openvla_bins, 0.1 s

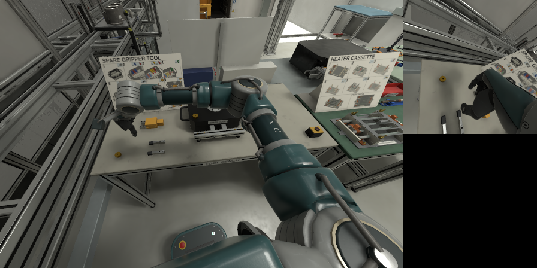R -293 -12 547, -1 62 79, -85 -42 31, 25, tips 15 19 124, 15 75 125, 6 44 74, -10 40 66, -22 39 59. Base. Head -17 52. Camera 1419, 0 -61 -79

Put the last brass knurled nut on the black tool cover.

111 134 126 127 124 123 68 128 128 128 128 128 128 128 128 128 128 128 128 128 128 128 128 128 128 128 128
